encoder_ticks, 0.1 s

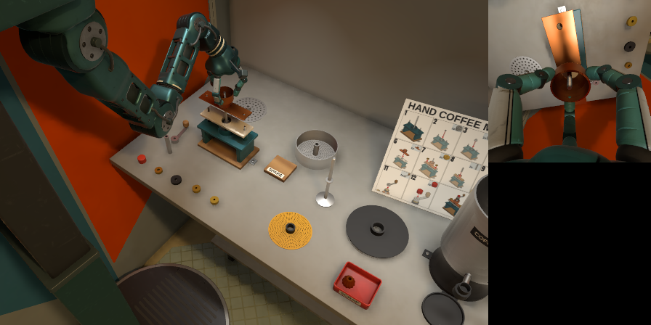R joints -20 21 101 -33 -96 -134, 508 90 993, 0 0 -100, -80 60 0, 52, tips 0 -32 152, 30 17 152, -31 18 152. Torso joints 790. Base. Camera -157 -611 1774, 48 45 -75, 67 -74 -2
1825,2283,3194,1677,960,522,52,0,-32,152,30,17,152,-31,18,152,790,0,0,2048

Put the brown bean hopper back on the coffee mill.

1825,2258,3147,1679,1025,563,37,0,-15,146,9,5,144,-10,5,144,790,0,0,2048
